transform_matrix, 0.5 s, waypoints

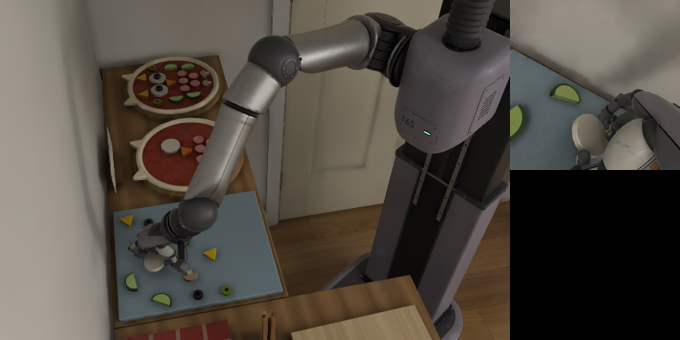R 619 -224 32, 1 0 -100, 50 -86 0, 23, tips 13 15 90, 14 64 91, 5 37 55, -8 34 50. Base. Camera 929 390 987, -48 -50 -72, -73 68 1
matrix: 0.864 0.503 0.005 0.619 0.503 -0.864 0.003 -0.224 0.006 0.000 -1.000 0.032; gripper: 0.023; thumb: 0.013 0.015 0.090; index: 0.014 0.064 0.091; middle: 0.005 0.037 0.055; ring: -0.008 0.034 0.050
base: 0.000 0.000 0.000

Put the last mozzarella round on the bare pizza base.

matrix: 0.868 0.496 0.001 0.508 0.496 -0.868 -0.003 -0.341 -0.001 0.004 -1.000 0.052; gripper: 0.007; thumb: 0.013 0.021 0.089; index: 0.015 0.058 0.089; middle: 0.005 0.038 0.053; ring: -0.008 0.035 0.048
